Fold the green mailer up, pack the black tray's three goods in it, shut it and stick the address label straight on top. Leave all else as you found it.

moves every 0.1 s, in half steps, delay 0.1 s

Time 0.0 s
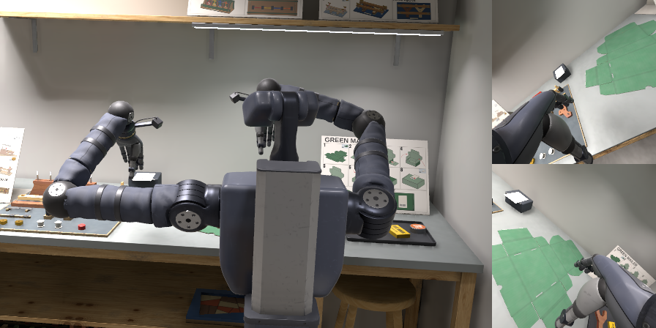C514 R514590676500600500504500600096t515488623i521606624m504606625r487607622l472604602e590563634 L416608660500600500496500400096t515512623i521394624m504394625r487393622l472396602e384607579

hold
R500496500 L500496500
R500488500e500490500 L500488500e500488500
R500478500e500478500 L501478498e500480503
R501468498e502466501 L501466498e500470503
R501458498e500458500 L500458500e500456500
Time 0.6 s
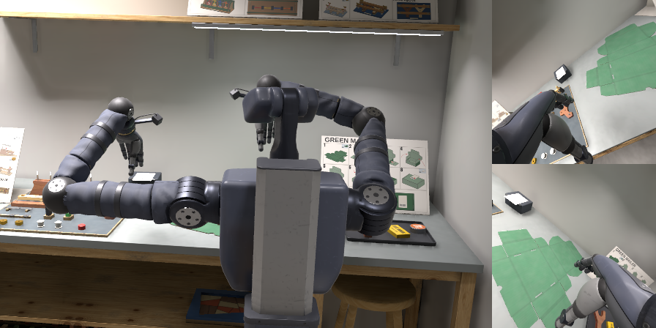C514 R514587677500600500504500600096t515488623i521606624m504606625r487607622l472604602e590561634 L416604660500600500496500400096t515512623i521394624m504394625r487393622l472396602e384604578

R500448500e498454499 L500448500e499440492
R500448500e497454497 L500448500e499436489
R501454498e498456499 L500454500e499446494
R501458498e500458500 L503458500e500456500
R500458500e500458500 L502458501e500460500
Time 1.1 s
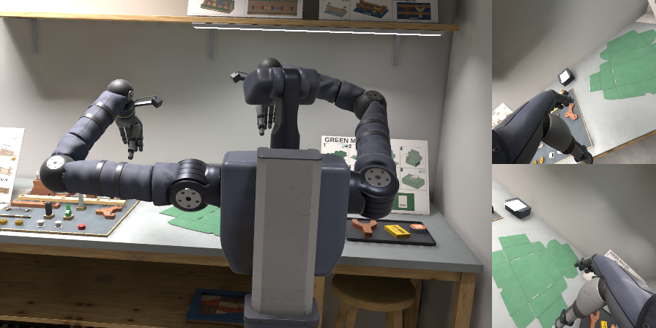C514 R515574676500600500504500600096t515488623i521606624m504606625r487607622l472604602e589549634 L416592660500600500496500400096t515512623i521394624m504394625r487393622l472396602e384590577

R500458500e500458500 L500458500e500458500
R500460500e500460500 L500460500e500462500
R500462500e500460500 L501462498e500466503
R500460500e500460500 L500460500e500462500
R500462500e500460500 L500460500e499462502
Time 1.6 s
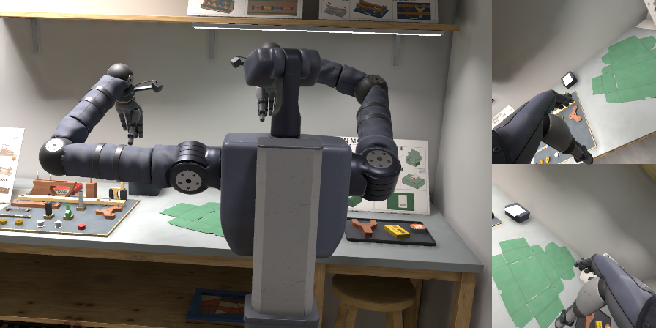C514 R514563676500600500504500600096t515488623i521606624m504606625r487607622l472604602e589538634 L416581660500600500496500400096t515512623i521394624m504394625r487393622l472396602e384579577

R500460500e500460500 L500460500e500460500
R501460498e500460500 L501460498e500458500
R501462498e502462501 L500462500e500464500
R500460500e502460501 L500460500e499462502
R500458500e500458500 L502460501e499460502
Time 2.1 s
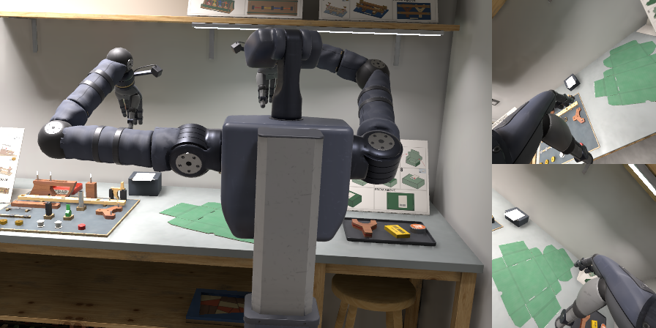C514 R514552676500600500504500600096t515488623i521606624m504606625r487607622l472604602e589527634 L416570660500600500496500400096t515512623i521394624m504394625r487393622l472396602e384568577

R500456500e500456500 L500456500e500456500
R501458498e500458500 L501456498e500460500
R501462498e502460501 L501460498e500466503
R500470500e503464503 L500470500e501484511
R502480501e503474503 L500480500e501494511
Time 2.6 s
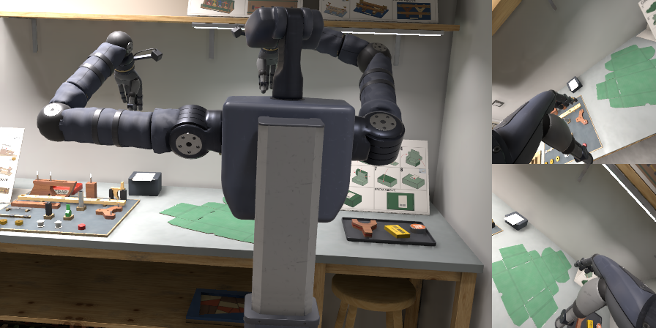C514 R514541676500600500504500600096t515488623i521606624m504606625r487607622l472604602e590516634 L416559659500600500496500400096t515512623i521394624m504394625r487393622l472396602e384557577

hold
R500498500
R500498500
hold
hold
